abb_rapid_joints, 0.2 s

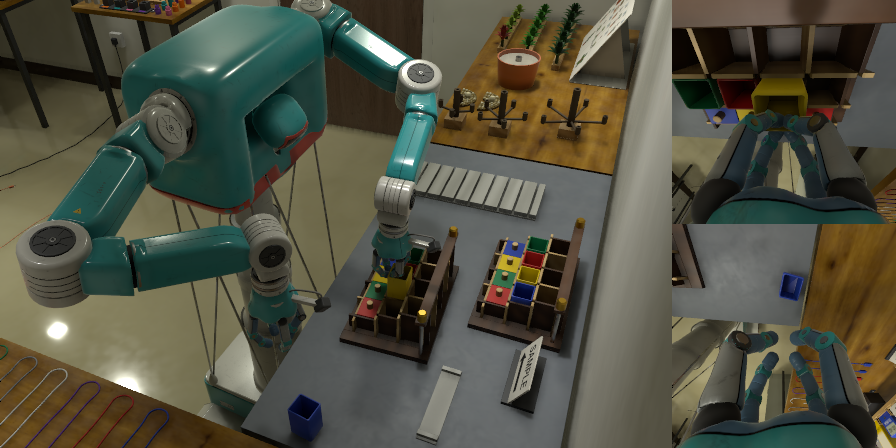R joints 33 86 -43 128 -98 83 -3, 324 -384 230, -1 -2 -100, -59 -81 2, 22, tips 0 -18 123, 18 0 123, 0 18 123, -18 0 123. L joints 78 6 -89 72 -97 75 43, 387 -48 122, -6 3 -100, 77 -63 -6, 1, tips 0 7 121, 7 0 122, 0 -8 122, -7 0 122. Torso joints 531. Base. Camera 784 -948 1045, -39 67 -62, 88 47 -5
T_ROB_R: MoveAbsJ [33.2,85.8,-42.9,128.3,-98.5,82.6,-3.3], vmax, fine, tool0;
T_ROB_R: g_MoveTo 22.2;
T_ROB_R: Set_thumb [0.0,-17.8,122.8];
T_ROB_R: Set_index [18.0,0.0,122.9];
T_ROB_R: Set_middle [0.0,17.8,122.7];
T_ROB_R: Set_ring [-18.1,0.0,122.7];
T_ROB_L: MoveAbsJ [78.0,6.2,-89.0,71.9,-97.4,74.7,42.6], vmax, fine, tool0;
T_ROB_L: g_MoveTo 0.6;
T_ROB_L: Set_thumb [0.0,6.5,121.2];
T_ROB_L: Set_index [7.3,0.0,122.0];
T_ROB_L: Set_middle [0.0,-7.5,122.2];
T_ROB_L: Set_ring [-7.4,0.0,121.6];
Set_torso [531.3];
Set_base [0.0,0.0,0.0];

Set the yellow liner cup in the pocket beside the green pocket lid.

T_ROB_R: g_MoveTo 22.0;
T_ROB_R: Set_thumb [0.0,-17.9,122.8];
T_ROB_R: Set_index [17.7,0.0,122.6];
T_ROB_R: Set_middle [0.0,17.7,122.4];
T_ROB_R: Set_ring [-18.2,0.0,122.6];
T_ROB_L: MoveAbsJ [77.5,5.8,-89.3,71.3,-97.8,74.3,42.4], vmax, fine, tool0;
T_ROB_L: g_MoveTo 0.0;
T_ROB_L: Set_thumb [1.0,-17.5,101.2];
T_ROB_L: Set_index [-29.7,-1.0,84.0];
T_ROB_L: Set_middle [2.0,29.5,83.2];
T_ROB_L: Set_ring [27.6,-1.0,85.6];
Set_base [-0.1,0.0,0.0];
